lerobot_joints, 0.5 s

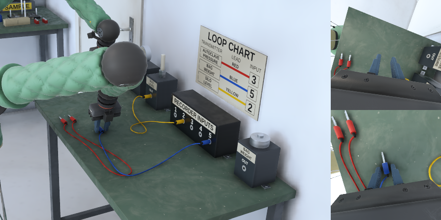R joints -37 120 23 141 98 -41 -18, 497 -251 837, 6 34 -94, 99 -16 0, 28. L joints 123 15 -114 112 -67 87 -8, 618 -40 974, 2 34 -94, 100 -4 0, 28. Torso joints 525. Camera -408 -1695 1704, 59 70 -42, 78 -62 6
{"right_j1.pos": -37.3, "right_j2.pos": 120.1, "right_j3.pos": 23.4, "right_j4.pos": 141.4, "right_j5.pos": 98.3, "right_j6.pos": -41.4, "right_j7.pos": -18.3, "right_grip.pos": 26, "left_j1.pos": 123.2, "left_j2.pos": 15.3, "left_j3.pos": -114.1, "left_j4.pos": 111.5, "left_j5.pos": -66.6, "left_j6.pos": 86.9, "left_j7.pos": -7.7, "left_grip.pos": 26, "t1.pos": 525.4}

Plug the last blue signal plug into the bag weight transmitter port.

{"right_j1.pos": -37.3, "right_j2.pos": 120.0, "right_j3.pos": 23.4, "right_j4.pos": 141.3, "right_j5.pos": 98.4, "right_j6.pos": -41.4, "right_j7.pos": -18.5, "right_grip.pos": 0, "left_j1.pos": 123.2, "left_j2.pos": 15.3, "left_j3.pos": -114.1, "left_j4.pos": 111.5, "left_j5.pos": -66.6, "left_j6.pos": 86.9, "left_j7.pos": -7.8, "left_grip.pos": 26, "t1.pos": 525.4}
